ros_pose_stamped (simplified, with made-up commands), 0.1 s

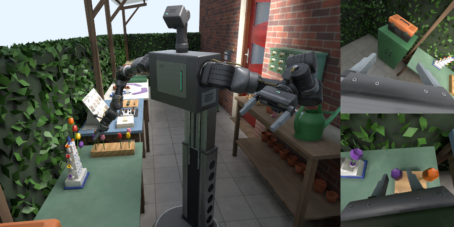R 296 -650 163, 58 -28 -76, -44 -90 0, 50. L 250 524 619, 81 -23 -54, -21 -97 10, 110. Base. Camera 900 811 890, -64 -68 -35, -72 69 -2
right_pose: {position: {x: 0.2964, y: -0.6505, z: 0.1634}, orientation: {x: 0.914, y: -0.211, z: 0.336, w: 0.077}}
right_gripper: {position: 0.0500}
left_pose: {position: {x: 0.2499, y: 0.5238, z: 0.6186}, orientation: {x: 0.874, y: -0.067, z: 0.472, w: 0.093}}
left_gripper: {position: 0.1100}
base: {forward: 0.0000, left: 0.0000, turn_left: 0.000}

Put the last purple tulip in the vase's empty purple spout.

right_pose: {position: {x: 0.3052, y: -0.6543, z: 0.1493}, orientation: {x: 0.915, y: -0.211, z: 0.335, w: 0.077}}
left_pose: {position: {x: 0.2510, y: 0.5239, z: 0.6183}, orientation: {x: 0.874, y: -0.067, z: 0.472, w: 0.093}}
